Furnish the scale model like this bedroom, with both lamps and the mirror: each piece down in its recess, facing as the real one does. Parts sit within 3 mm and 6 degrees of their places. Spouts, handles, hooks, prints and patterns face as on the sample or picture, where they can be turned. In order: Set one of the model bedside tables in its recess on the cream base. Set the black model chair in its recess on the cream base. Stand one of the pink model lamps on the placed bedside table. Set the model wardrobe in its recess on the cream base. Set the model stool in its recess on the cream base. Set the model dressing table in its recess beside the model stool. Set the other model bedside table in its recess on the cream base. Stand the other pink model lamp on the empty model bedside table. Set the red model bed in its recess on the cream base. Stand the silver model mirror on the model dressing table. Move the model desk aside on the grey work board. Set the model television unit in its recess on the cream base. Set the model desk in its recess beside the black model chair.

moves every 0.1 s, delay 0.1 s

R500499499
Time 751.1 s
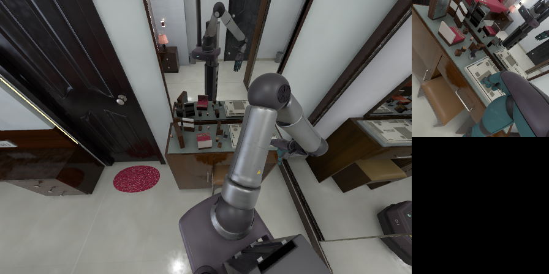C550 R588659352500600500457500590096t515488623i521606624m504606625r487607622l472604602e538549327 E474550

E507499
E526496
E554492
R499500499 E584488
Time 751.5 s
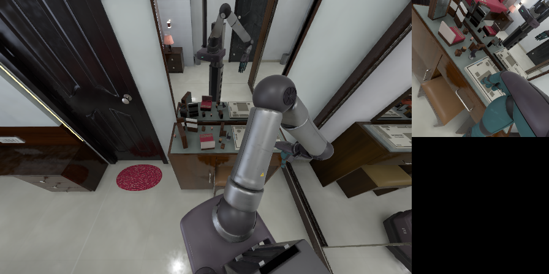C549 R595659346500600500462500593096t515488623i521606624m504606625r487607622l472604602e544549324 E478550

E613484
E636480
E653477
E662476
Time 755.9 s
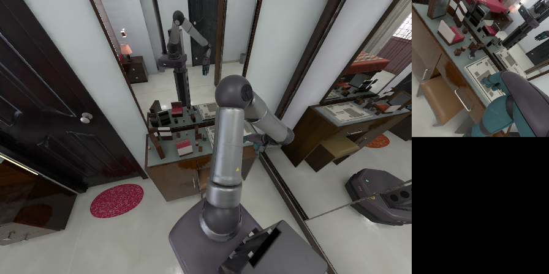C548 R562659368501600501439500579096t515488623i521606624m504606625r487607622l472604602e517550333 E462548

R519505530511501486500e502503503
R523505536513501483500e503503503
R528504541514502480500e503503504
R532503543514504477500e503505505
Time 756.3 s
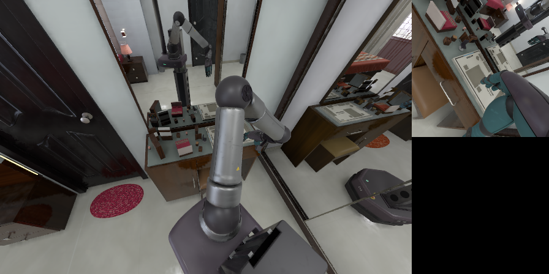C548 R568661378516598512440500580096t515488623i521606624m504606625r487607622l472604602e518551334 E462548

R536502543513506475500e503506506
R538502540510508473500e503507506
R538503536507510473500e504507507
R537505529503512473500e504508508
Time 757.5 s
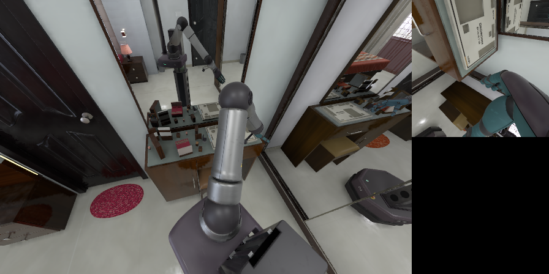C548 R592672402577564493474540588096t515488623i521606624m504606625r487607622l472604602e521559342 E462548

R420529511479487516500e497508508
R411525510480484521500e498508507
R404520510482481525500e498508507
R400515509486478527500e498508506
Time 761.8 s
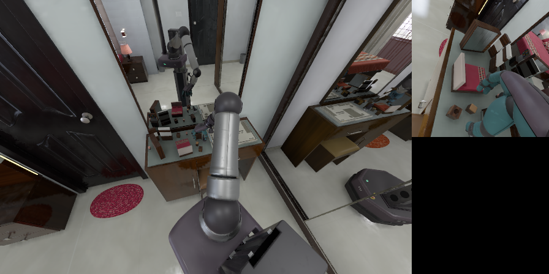C548 R489689414500600499401500515059t515509624i524582626m506585625r490540566l479539559e519574353 E462548

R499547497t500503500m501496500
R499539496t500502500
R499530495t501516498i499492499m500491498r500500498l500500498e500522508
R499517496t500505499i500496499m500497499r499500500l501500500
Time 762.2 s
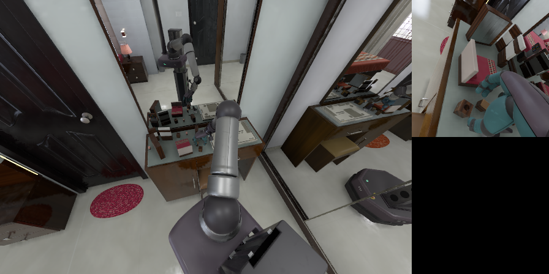C548 R488705414500600500401500514047t515515624i524577626m507578625r490540566l479539559e521586358 E462548

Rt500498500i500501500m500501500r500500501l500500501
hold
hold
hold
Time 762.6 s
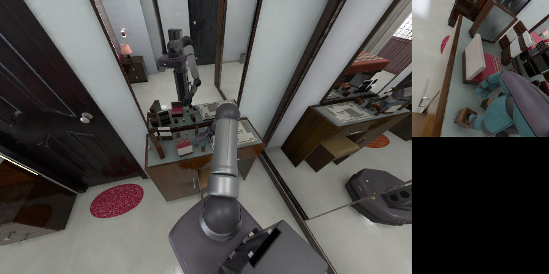C548 R488710413500600500401499514042t515519624i524576625m506576625r490540566l478539560e521589359 E462548

R505497499500499500500
R509495498
R511497498500499499500
R508501498500499499500
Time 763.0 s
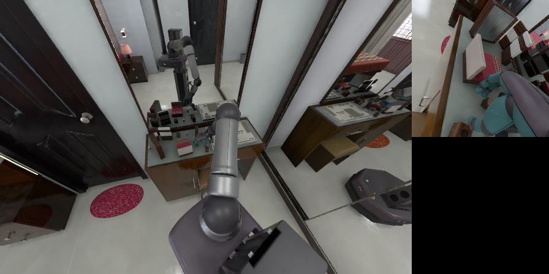C548 R489709413500600500401500513044t515517624i524576625m507577625r490540566l478539560e522589358 E462548

R505506498
R502510499
R501512499
R500512499t500505500i500495500m500495500
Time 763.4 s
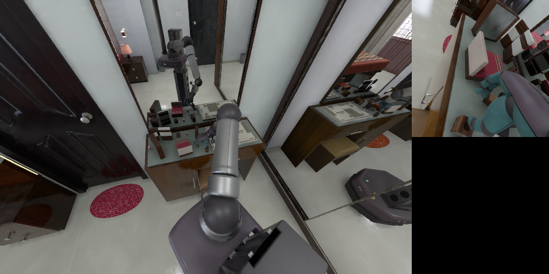C548 R492711413500600500401500512044t515517624i524576625m507577625r490540566l478539560e522590359 E462548

R500511498
R500512498i500495500
R499513498i500495500m500496500
R499514499i500495500m500496500
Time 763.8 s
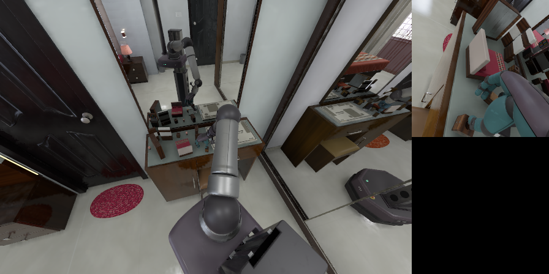C548 R492712414502600501401502512039t515518624i524572625m506572625r490540566l478539560e521591360 E462548

Ri500495500m500496500
R500514498t499499500i500495500m500496500
R500515498i500495500m500496501
R500514498499499503500i500495500m500496500
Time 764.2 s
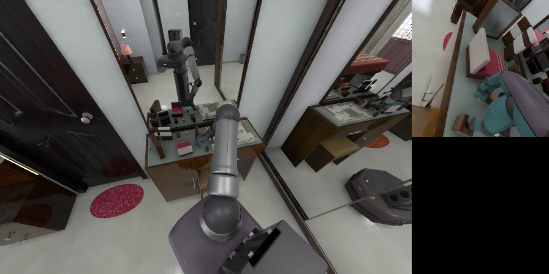C548 R492712415503600501401503513034t516518624i524566625m506568625r490540566l478539560e521591360 E462548

Ri500495500m500495500
Ri500495500m500494500
R501510498i500494500m500495500
R500505498i500494500m500495500
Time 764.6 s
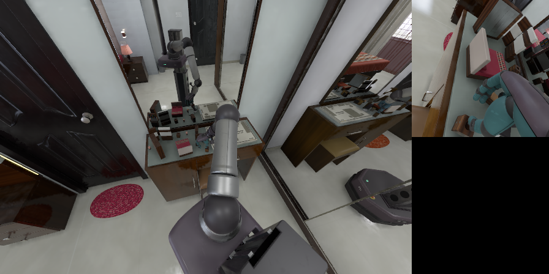C548 R492712414503600501401503512029t515517623i524559626m506562625r490540566l478539560e521591360 E462548

R500497498i500494500m500494500
R500490499i500494500m500495500
R501489499t500500501m500494500
Rt500505500i499497499m500498499
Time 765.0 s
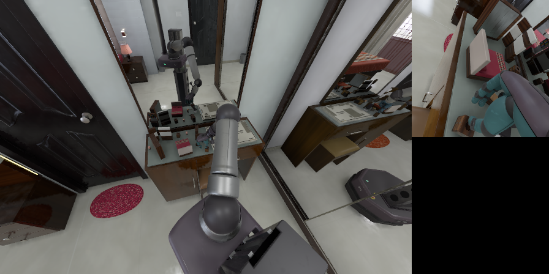C548 R492711413502600500401502512022t515517624i524553626m506555626r490540566l478539560e522590359 E462548

R500495498t501511499i499496498m500496498r500500498l501500498
Rt500509500i500501500m500498500r500500499l501500500
Rt500507501i501502501
Rt500505501r500500501
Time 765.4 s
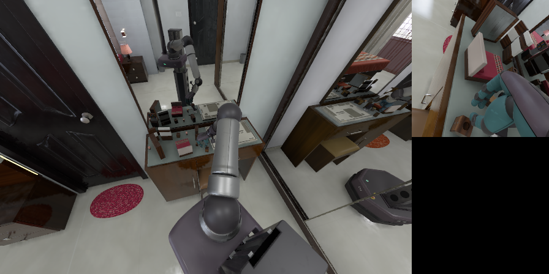C548 R492709413500600500401500512009t515525624i523548625m507550624r490540565l479539559e522589358 E462548

Rt500506500
Rt500507500
R502498499t500496500i501517500m500518500
R505495498t500487500i501523501m500525500
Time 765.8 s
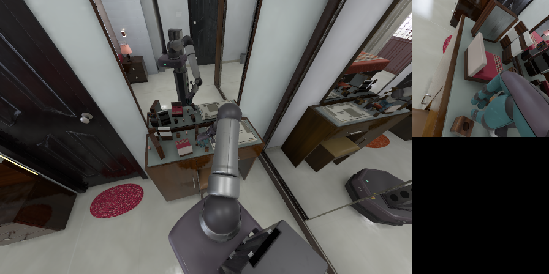C548 R492709413500600500401500512004t515532624i524551626m507550625r490540566l479539560e522589358 E462548

R511494498i500521500m500520500
R518495497500499500500i499512499m500510500
R522500497
R522505498
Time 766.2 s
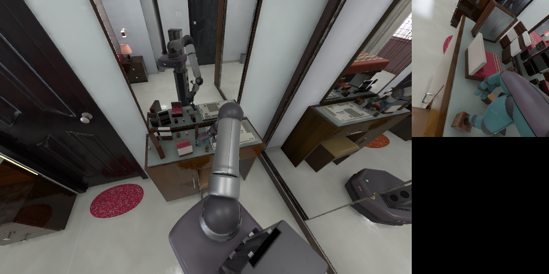C548 R495708413500600500401500511038t515520624i524573626m507573626r490540566l479539560e524588358 E462548

R517507498500499500500t500498500i500502500m500503500
R510505498t500498500i500502500
hold
hold
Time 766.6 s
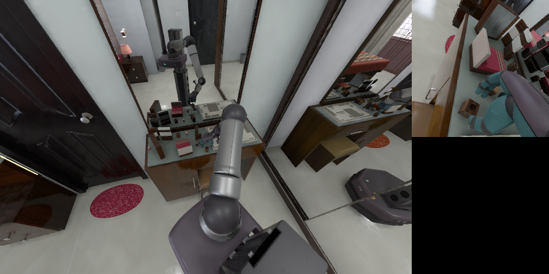C548 R501710412500600500401500510043t515518624i524576626m507576626r490540566l479539560e527589358 E462548

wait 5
R499499499
hold
hold
R500503499
R500508499
R500512499501500501500
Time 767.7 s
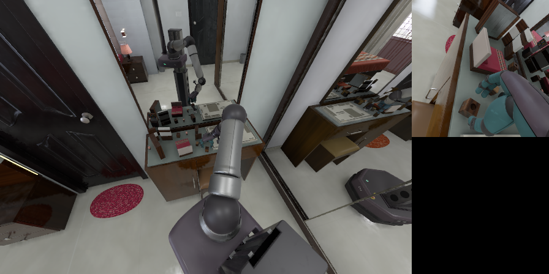C548 R501710412500600500401500510045t515517624i524577626m507577626r490540566l479539560e527590358 E462548

R500512499t500505500i500494500m500494500
R500510499
R500506499t500505500i500494500m500494500e496505502
R500504499t500504500i500494500m500494500e495504502
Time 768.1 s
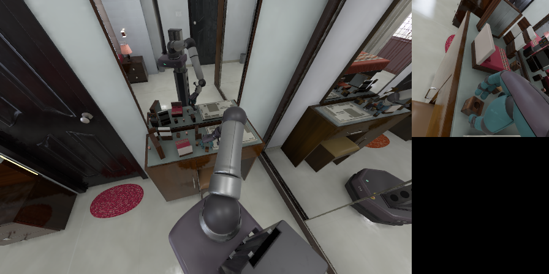C548 R501714412499600500401499510035t515521624i524572626m507572626r490540566l479539560e528593359 E462548

R500503499t500504500i500494500m500494500e497504502
Rt500504500i500494500m500494500
Rt500504500i500494500m500494500
R500500499t499500500i500499500m500499500
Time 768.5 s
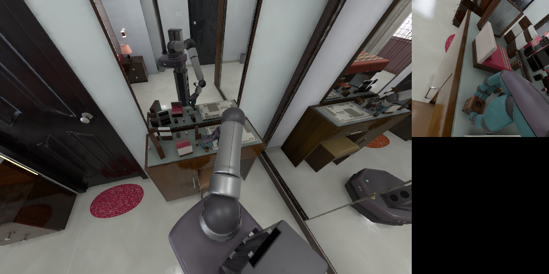C548 R501715413499600500401499510026t515525624i524565626m507566626r490540566l479539560e527594359 E462548

Rt500506499i499497499m499497499r500500499l500500499
Rt501512497i499495498m499495497r500500497l500500497
R500499499t502516496i499493498m499493497
R500496499t501514496r500500497l501500497
R500491499t501515497i499492498m500493498r500500497l501500498
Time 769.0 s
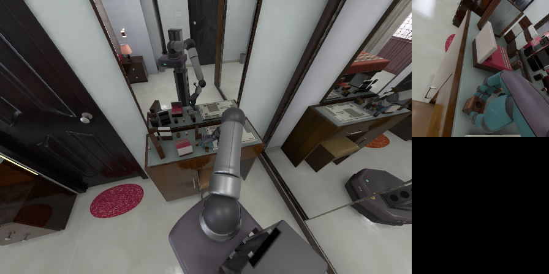C548 R501715413499600501401499510023t515526624i524564625m506564625r490540563l479539557e527594359 E462548

R500484498r500500497l501500498
R500479498r500500497l500500498
R500483498
Rt501515496r500501497l500500498
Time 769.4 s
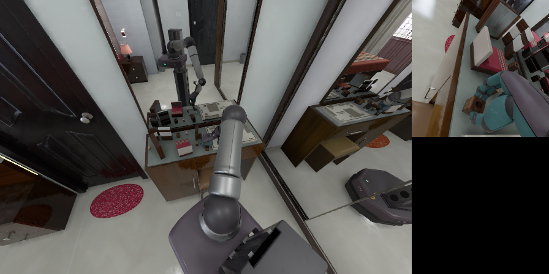C548 R501710412499600501401499510023t515526625i524564626m506564626r491540560l479540555e527591358 E462548

hold
Rl500501498
hold
Rm500492497r499501499
R499496499
R499492499l500501499
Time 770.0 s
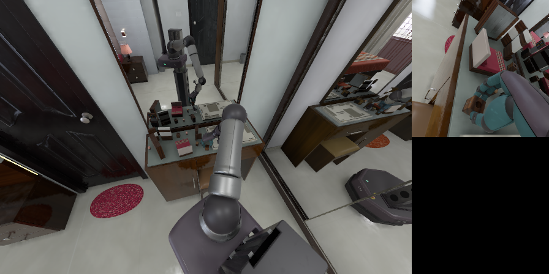C548 R501709412499600501401499510023t515526625i524564626m506564626r490541557l479541552e527589358 E462548

R499483499r500501499
R500473499
R500463499
R500458499
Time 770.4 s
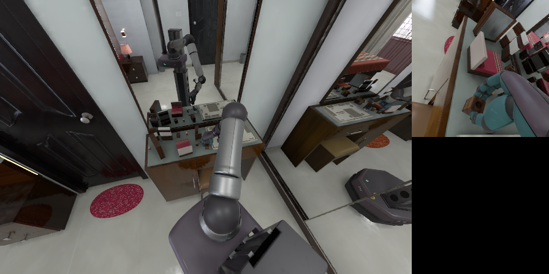C548 R501705412499600501401499510023t515526625i524564626m507564626r490542556l478541551e527586356 E462548

R500459499
R500464498
R500473498
hold
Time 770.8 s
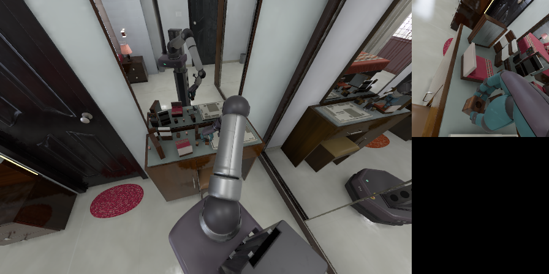C548 R501691413499600501401499510023t515526625i524564626m507564626r490542556l478541551e526576352 E462548

hold
hold
hold
B501501498
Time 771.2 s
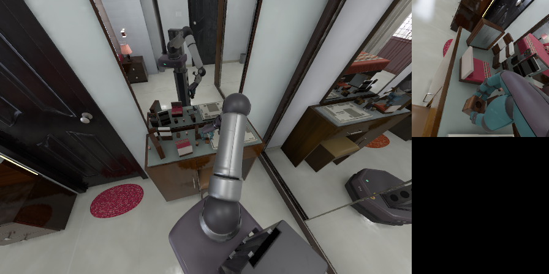C548 R501688412499600501401499510023t515526625i524564626m507564626r490542556l478541551e526574351 E462548

R500499499 B503503490
B507506479
B511510469
R499499499 B515513459
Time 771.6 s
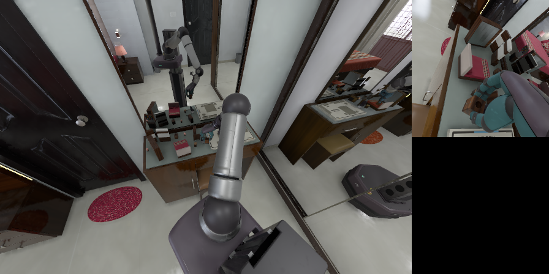C548 R500688413499600501401499510023t515526625i524564626m507564626r490542556l478541551e525574351 E462548

B518516450
B521518441
B523519435
B525521429
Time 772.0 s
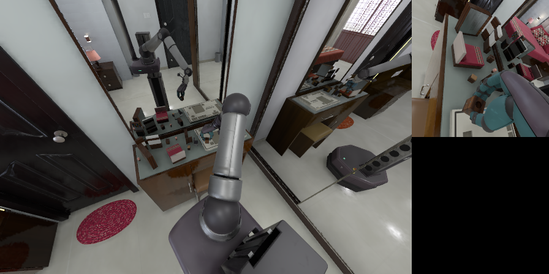C548 R501688413499600501401499510023t515526625i524564626m507564626r490542556l478541551e525574351 E462548

B527522425
B528523422
Rt502515496r500501499 B528523421
B528523421
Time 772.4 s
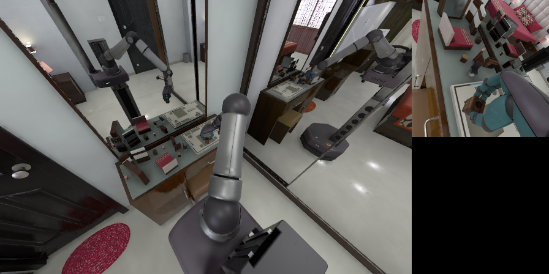C548 R501688413499600501401499510023t515526625i524564626m507564626r490542556l478541551e525574351 E462548

B528523422
B527522426
B525520431
B522518437
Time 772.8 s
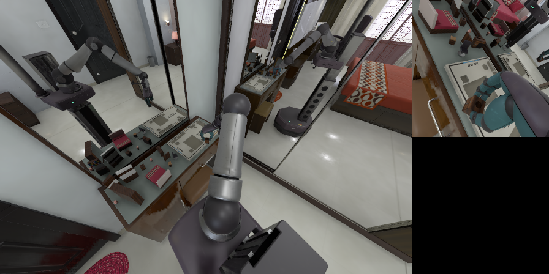C548 R501688413499600501401499510023t515526625i524564626m507564626r490543556l478542551e526574351 E462548

B519517444
B516515452
B513512462
B510508472
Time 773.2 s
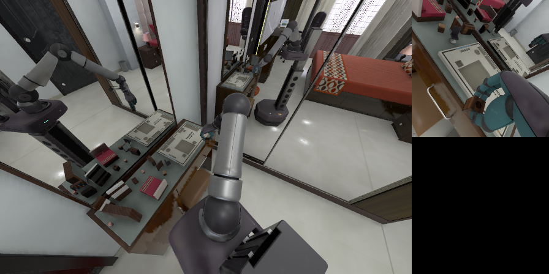C548 R501688412499600501401499510023t515526625i524564626m507564626r490543556l478542551e526574351 E462548

B506505482
hold
hold
hold
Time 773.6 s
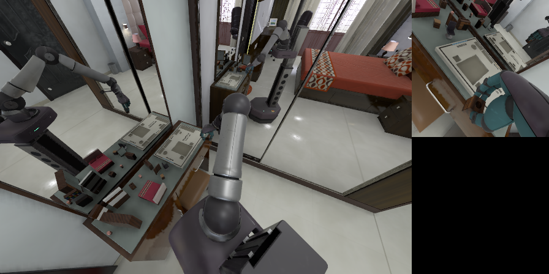C548 R501688412499600501401499510023t515526625i524564626m507564626r490543556l478542551e526574351 E462548

hold
hold
R500501499
R500505499e500506500
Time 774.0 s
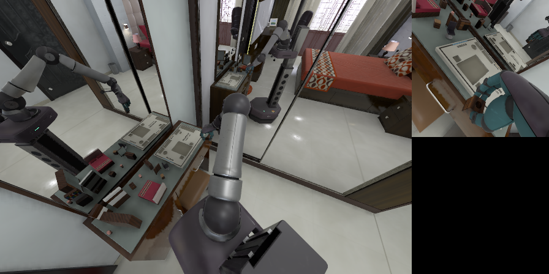C548 R501688412499600501401499510023t515526625i524564626m507564626r490543556l478542551e526574351 E462548

R500513499e500514500
R500521498e500522500
R500528498e500528501
R500530498e500530501
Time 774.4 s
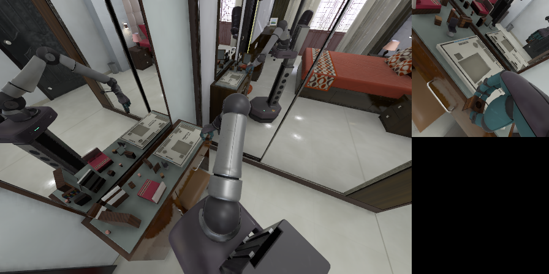C548 R501688412499600501401499510023t515526625i524564626m507564626r490543556l478542551e526573351 E462548

R500530499e500530501
R500528499e500529501
R500526499e500527500
R500526499e500528501
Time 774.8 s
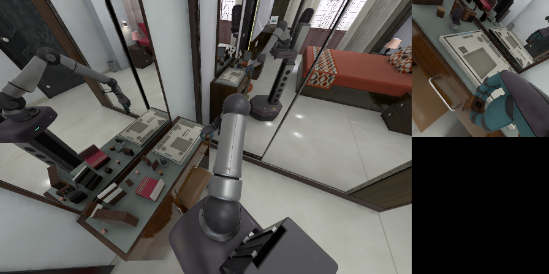C548 R501689412499600501401499510023t515526625i524564626m507564626r490543556l478542551e526574352 E462548

R500526499e500527500
R500526499e500527500
R500525499e500526500
R500524499e500525500
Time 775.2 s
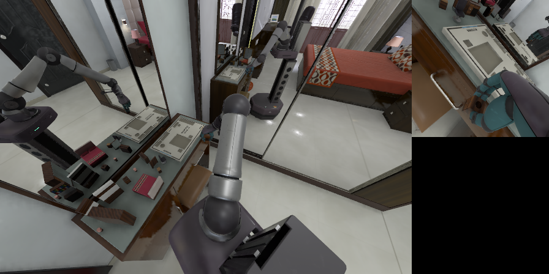C548 R501689412499600501401499510023t515526625i524564626m507564626r490543556l478542551e526574352 E462548

R500523499e500524500
R500520498e499522499
R500514498e499518498
hold
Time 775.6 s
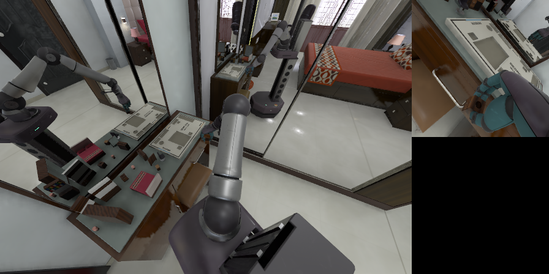C548 R501689412499600501401499510023t515526625i524564626m507564626r490543556l478542551e526574352 E462548

hold
hold
hold
R499499500500503500500
R498496501501506500500
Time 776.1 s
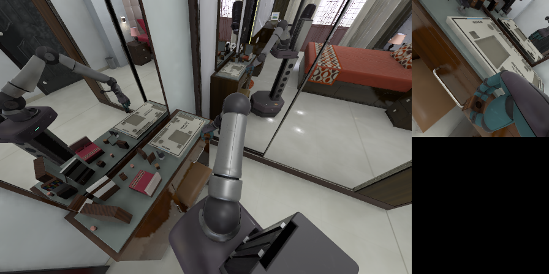C548 R501687412499600501401499510023t515526625i524564626m507564626r490543556l478542551e526574351 E462548

R496493502501510500500
R495490503501514500500
R493488504501518499500
R492485505501520499500
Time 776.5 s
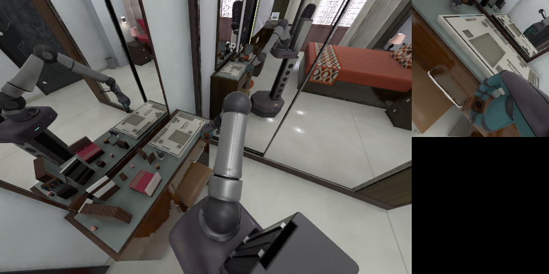C548 R500686413499600501402499520023t515526625i524564626m507564626r490543556l478542551e526571350 E462548

R490484506501522499500
R490483507502523499500
R488482507502524499500
R488481507502524499500
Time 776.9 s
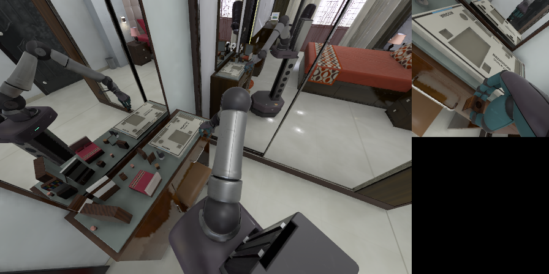C548 R497681416501600502410500544023t515526625i524564626m507564626r490543556l478542551e523565346 E462548

R486481508501524499500
R486482509501524499500
R484482509502525499500
R483483509502525499500
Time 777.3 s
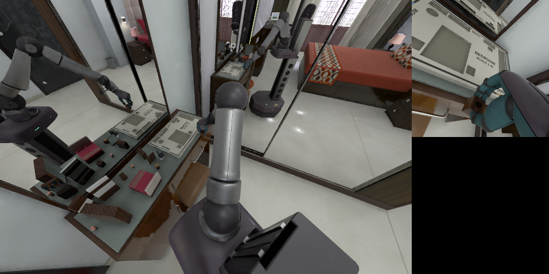C548 R493675419503600503426500568023t515526625i524564626m507564626r490543556l478542551e517558342 E462548

R483484508502524499500
R482485509502524499500
R482487508502524499500
R481489507503524499500
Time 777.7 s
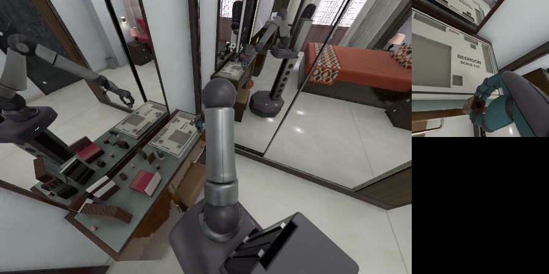C548 R487670422505600504449499586023t515526625i524564626m507564626r490543556l478542551e507554338 E462548

R481491506503524499500
R481493506503525499500
R482496505503525498500
R482498504504524498500
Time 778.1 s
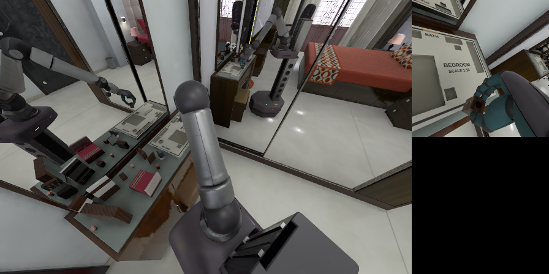C548 R481667425507600504475497597023t515526625i524564626m507564626r490543556l478542551e486555333 E462548

R483500502504524498500
R484501502504524498500
R485504501504524498500
R485506501504524497500
